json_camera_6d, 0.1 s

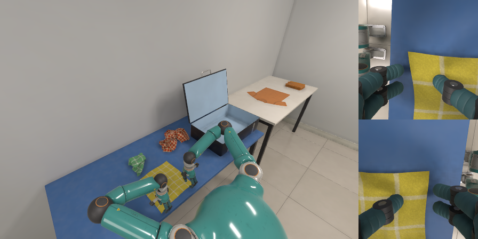R 63 416 1135, 2 82 57, 70 39 -59, 34, tips 0 -26 145, 12 25 146, -12 25 146. L -92 506 1007, 1 83 56, -69 -40 60, 34, tips 0 26 145, 12 -25 147, -12 -25 147. Base. Camera 1011, -1 -83 -56
{"right": {"position": [0.063, 0.416, 1.135], "rotation": [0.710, -0.410, 0.573, 0.704, 0.395, -0.591], "gripper": 0.034, "thumb": [0.000, -0.026, 0.145], "index": [0.012, 0.025, 0.146], "middle": [-0.012, 0.025, 0.146]}, "left": {"position": [-0.092, 0.506, 1.007], "rotation": [-0.720, 0.398, -0.568, -0.694, -0.396, 0.601], "gripper": 0.034, "thumb": [0.000, 0.026, 0.145], "index": [0.012, -0.025, 0.147], "middle": [-0.012, -0.025, 0.147]}, "base": [0.000, 0.000, 0.000]}

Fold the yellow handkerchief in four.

{"right": {"position": [0.063, 0.428, 1.143], "rotation": [0.711, -0.408, 0.572, 0.703, 0.397, -0.590], "gripper": 0.034, "thumb": [0.000, -0.026, 0.145], "index": [0.012, 0.025, 0.146], "middle": [-0.012, 0.025, 0.146]}, "left": {"position": [-0.092, 0.517, 1.015], "rotation": [-0.721, 0.399, -0.566, -0.692, -0.398, 0.602], "gripper": 0.034, "thumb": [0.000, 0.026, 0.146], "index": [0.012, -0.025, 0.147], "middle": [-0.012, -0.025, 0.147]}, "base": [0.000, 0.000, 0.000]}
